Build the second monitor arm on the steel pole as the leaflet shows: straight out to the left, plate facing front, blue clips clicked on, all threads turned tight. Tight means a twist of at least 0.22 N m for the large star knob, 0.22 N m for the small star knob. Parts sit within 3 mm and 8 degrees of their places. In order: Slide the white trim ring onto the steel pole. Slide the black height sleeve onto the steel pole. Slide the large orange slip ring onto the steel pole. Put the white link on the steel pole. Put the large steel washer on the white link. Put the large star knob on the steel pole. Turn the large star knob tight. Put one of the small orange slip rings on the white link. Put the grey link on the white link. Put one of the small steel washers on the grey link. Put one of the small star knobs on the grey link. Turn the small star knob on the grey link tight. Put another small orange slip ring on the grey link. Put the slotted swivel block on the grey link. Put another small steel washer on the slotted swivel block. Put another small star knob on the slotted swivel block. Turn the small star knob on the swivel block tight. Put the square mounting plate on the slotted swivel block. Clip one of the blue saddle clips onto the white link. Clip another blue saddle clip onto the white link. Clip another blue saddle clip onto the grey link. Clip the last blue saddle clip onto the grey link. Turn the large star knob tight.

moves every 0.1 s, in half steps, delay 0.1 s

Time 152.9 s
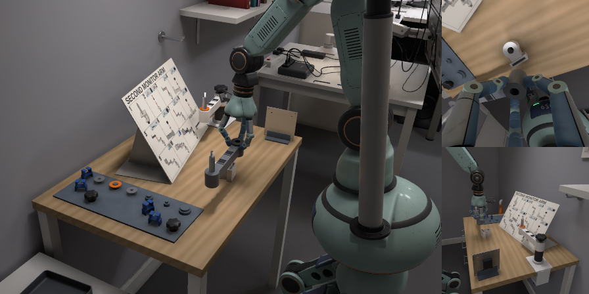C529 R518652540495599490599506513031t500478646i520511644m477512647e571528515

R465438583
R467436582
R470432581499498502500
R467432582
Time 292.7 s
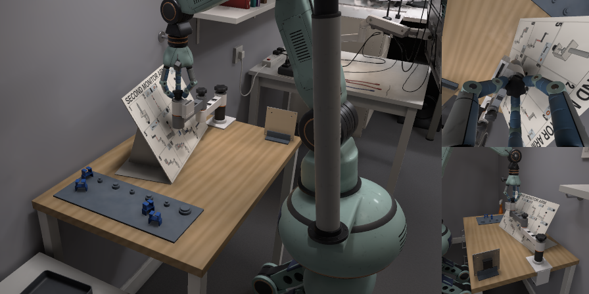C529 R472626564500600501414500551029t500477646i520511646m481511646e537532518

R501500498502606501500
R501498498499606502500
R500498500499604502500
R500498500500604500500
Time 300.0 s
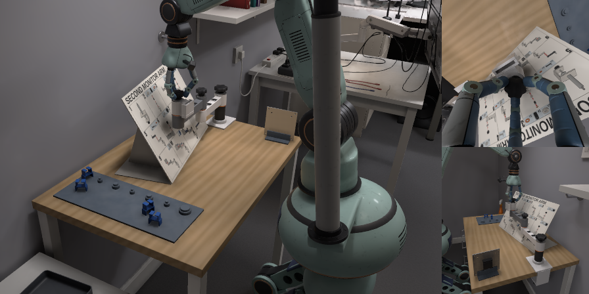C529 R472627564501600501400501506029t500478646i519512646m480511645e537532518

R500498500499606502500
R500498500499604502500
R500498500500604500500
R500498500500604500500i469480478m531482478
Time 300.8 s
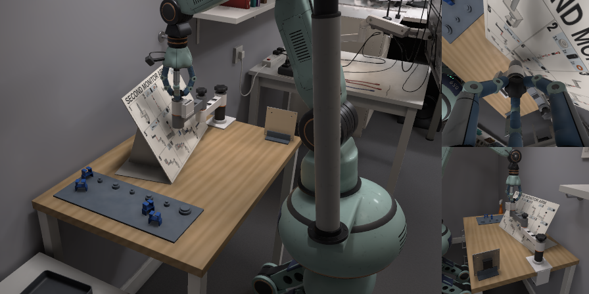C529 R472627564500600501508499600029t500478646i519512646m480512646e537532518

R500498500502606501500
R500498500502604501500
R500498500500604500500
R500498500500606500500
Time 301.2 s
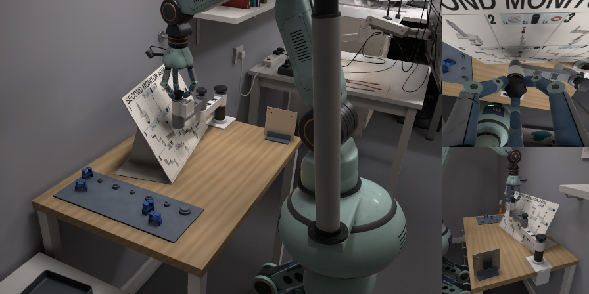C529 R472627564500600501577499564029t500478646i519512646m480512645e537532517

R500498500502606501500
R501498498502606501500
R501498498500604500500
R500498500500594500500t500519491i477485487m523487487
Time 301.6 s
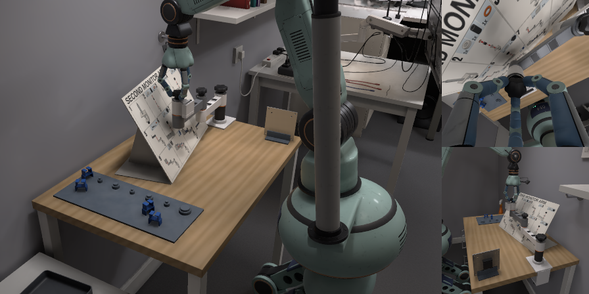C529 R472627564500600501599500490029t500478646i520512646m480512645e537532517

R500498500500558500500t500506498i493495497m507496497
Rt500499500i501501500m499500500
Rt500497500i502502500m497501500
Rt500496500i503502500m496502500
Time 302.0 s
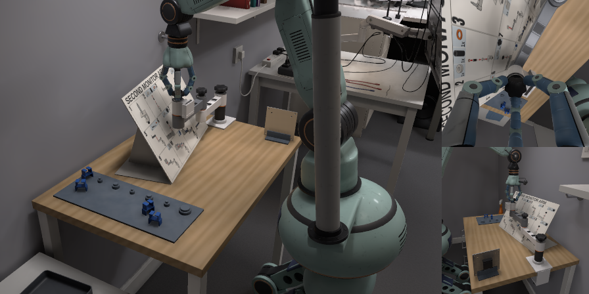C529 R472627564500600501590500456033t500476647i522513647m479513646e537532517

hold
Rt500498500m499501500
Rt500498500i501501500m499500500
R500500500500490500500i501500500
R500500500500450500500i501500500
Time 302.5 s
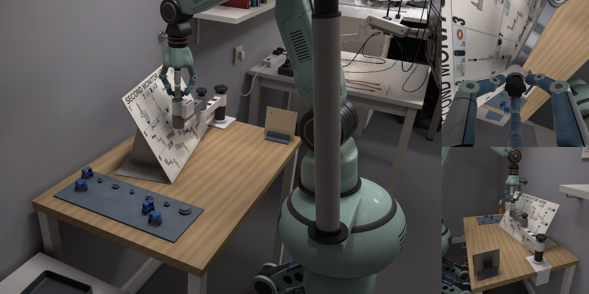C529 R472627564500600501590500457040t500472647i524514647m476514646e537532517

R500500500500410500500t500499500i501500500m499501501
R500502500500394500500
R500500500500390500500
R500500500500392500500
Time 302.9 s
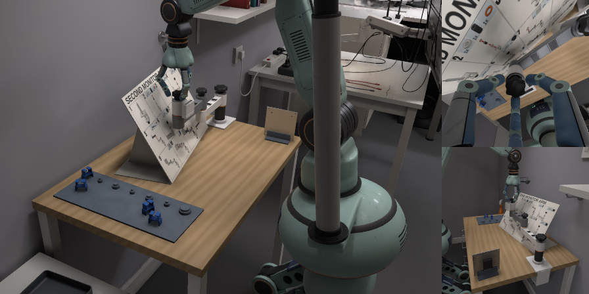C529 R472627564500600501599500511042t500471647i525514647m475515647e537532517

R500500500498390499500
R500500500499390498500
R500500500501390498500
R500500500500390500500
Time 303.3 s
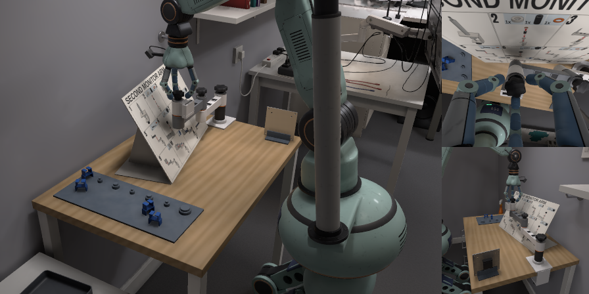C529 R472627564500600501560499580043t500471647i525514647m475515647e537532517

R500500500498392499500
R500500500498394499500
R500500500500392500500
R500500500500392500500
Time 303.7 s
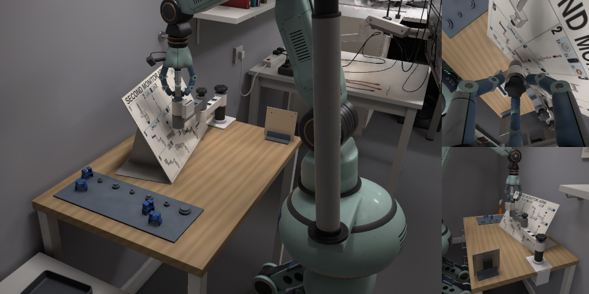C529 R472627564500600501481500598043t500471647i525514647m475515647e537532518

R500500500501390498500
R500500500501392498500
R500500500498390499500
R500500500498390499500
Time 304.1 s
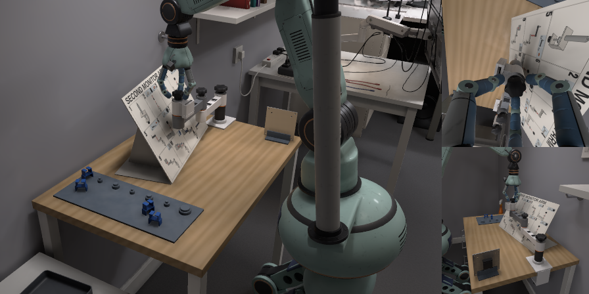C529 R472627564500600501415500553043t500471647i525514647m475515647e537532517

R500500500500390500500
R500500500501390498500
R500500500501392498500
R500500500500392500500
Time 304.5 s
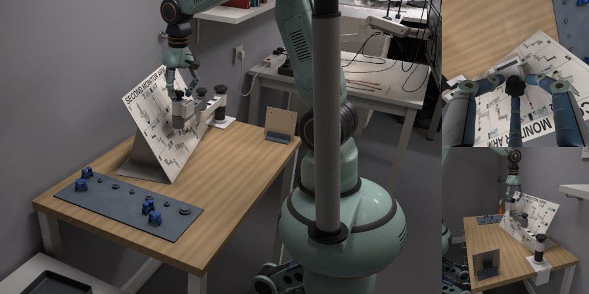C529 R472627564500600501404501473043t500471647i525514647m475515647e537532517

R500500500498392499500
R500500500501392498500
R500500500501390498500
R500500500500392500500
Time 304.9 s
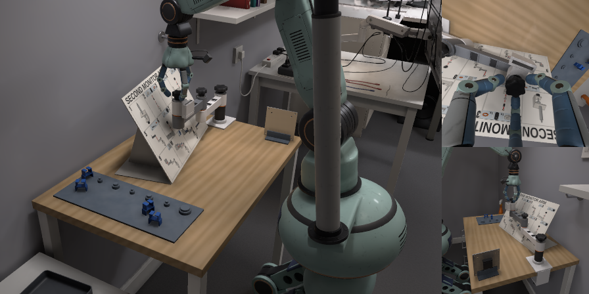C529 R472627564501600501454501411043t500471647i525514647m475515647e537532517

R500500500500400500500t500505500i495497500m505497500
R500502500500440500500
R500502500500480500500t500505500m505497500
Rt500505500i495497500m505497500
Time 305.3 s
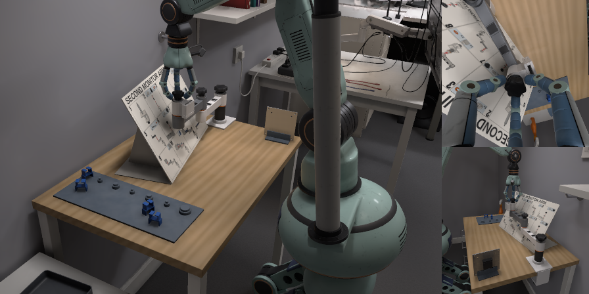C529 R472627564500600501519501402035t500474647i522513647m478513647e537532517

Rt500501500i499499500m501499500
Rt500511495i485492493m515491492
Rt500521489i474485483m527484483
R500500500500508500500t500527485i467481476m533480476
R500500500500538500500
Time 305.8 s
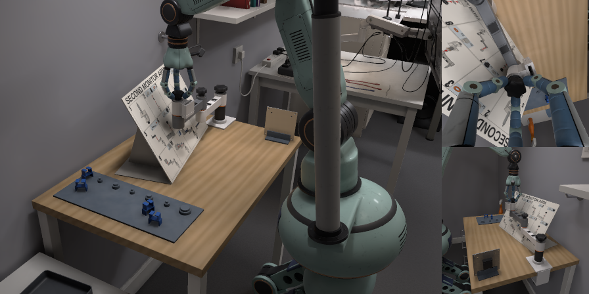C529 R472627564500600501519501402029t500477646i520511646m481512646e537532517

R500500500500568500500m532481477
R500498500500582500500
R500498500500584500500
R500500500500582500500
